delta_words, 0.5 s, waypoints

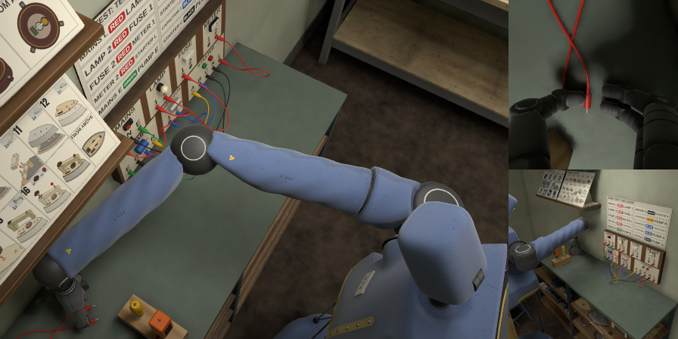R -395 1482 335, 3 100 -8, -40 9 91, 23, tips 0 -23 159, 15 22 160, -15 22 160. Base. Camera 1489, 6 87 48, 100 -7 0

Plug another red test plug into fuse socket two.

R left 5 down 3 away 10 tipaway 2 tipleft 1 open 1t500499500i500501499m500500500 B500500500
